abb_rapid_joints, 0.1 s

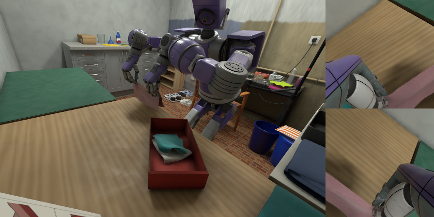R joints 111 61 -76 129 73 -85 61, 434 -169 140, -27 1 -96, 96 12 -27, 0, tips 15 37 123, 20 49 125, 4 49 124, -12 47 121. L joints 108 29 -74 124 64 -103 90, 421 17 140, -26 -5 -96, -97 -2 26, 0, tips 16 -38 124, 21 -52 126, 4 -52 125, -12 -47 122. Torso joints 377. Base. Camera 792 568 406, -55 -70 -46, -81 58 8
T_ROB_R: MoveAbsJ [111.2,60.8,-76.1,128.6,72.7,-84.7,61.1], vmax, fine, tool0;
T_ROB_R: g_MoveTo 0.0;
T_ROB_R: Set_thumb [14.6,37.1,123.3];
T_ROB_R: Set_index [20.2,49.4,125.2];
T_ROB_R: Set_middle [3.7,49.1,123.9];
T_ROB_R: Set_ring [-12.4,47.2,121.5];
T_ROB_L: MoveAbsJ [107.6,29.1,-73.6,124.3,63.7,-103.1,90.1], vmax, fine, tool0;
T_ROB_L: g_MoveTo 0.0;
T_ROB_L: Set_thumb [16.1,-38.3,123.8];
T_ROB_L: Set_index [21.1,-51.6,126.0];
T_ROB_L: Set_middle [3.8,-51.5,125.3];
T_ROB_L: Set_ring [-12.4,-47.2,121.9];
Set_torso [376.9];
Set_base [0.0,0.0,0.0];

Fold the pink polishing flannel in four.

T_ROB_R: MoveAbsJ [112.6,60.9,-75.3,128.8,80.8,-88.8,61.5], vmax, fine, tool0;
T_ROB_R: Set_thumb [16.7,52.1,117.9];
T_ROB_R: Set_index [19.6,38.2,120.4];
T_ROB_R: Set_middle [3.9,48.2,123.4];
T_ROB_L: MoveAbsJ [112.6,30.1,-76.4,124.5,74.8,-100.0,93.4], vmax, fine, tool0;
T_ROB_L: Set_thumb [17.1,-54.5,117.5];
T_ROB_L: Set_index [19.8,-38.7,120.7];
T_ROB_L: Set_middle [4.0,-47.2,122.5];
T_ROB_L: Set_ring [-12.5,-47.8,122.0];
Set_torso [376.0];
